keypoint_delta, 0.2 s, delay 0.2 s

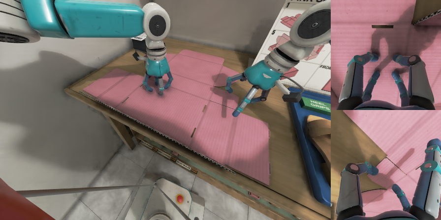R 248 269 277, -21 97 12, -85 -24 47, 44, tips 0 -29 111, 96 0 109, 0 28 111, -96 0 108. L -27 292 352, 0 100 0, -27 0 96, 45, tips 0 29 122, 30 0 122, 0 -29 122, -29 0 122. Base. Head 22 51. Camera 307, 0 78 63, 100 0 0

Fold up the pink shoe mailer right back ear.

R500500501504502498496499502t500500500i500500500m500501500r501500500 L499516500504501485496501513t500495499i491500499m500507499r507500499 B500500500 E499500
